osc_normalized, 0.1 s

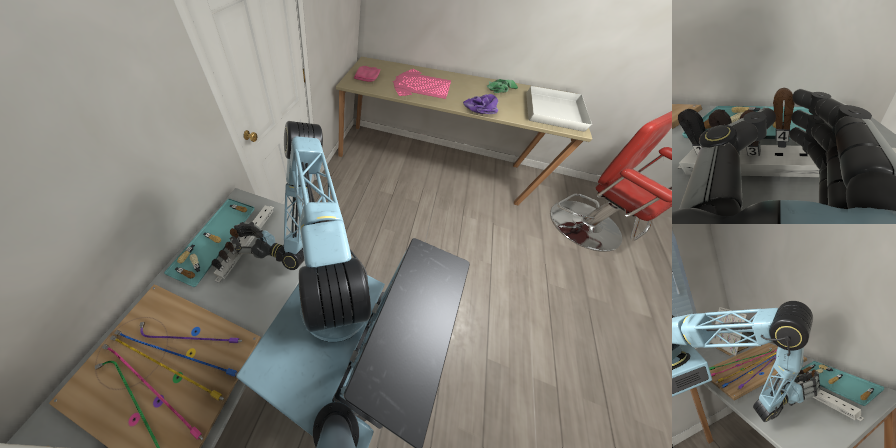R 615 -124 90, 99 13 1, 13 -99 -4, 20, tips 0 -23 176, 30 19 178, 0 20 178, -30 20 178. Base. Camera -25 140 968, 28 -50 -82, -87 -49 0

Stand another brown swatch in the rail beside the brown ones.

[-0.003, 0.002, -0.014, 0.014, 0.002, -0.006, 0.92, 0.000, 0.000, 0.000, 0.000, 0.000, 0.000, 0.000, 0.000, 0.000, 0.000, 0.000, 0.000, 0.000, 0.000, 0.000]
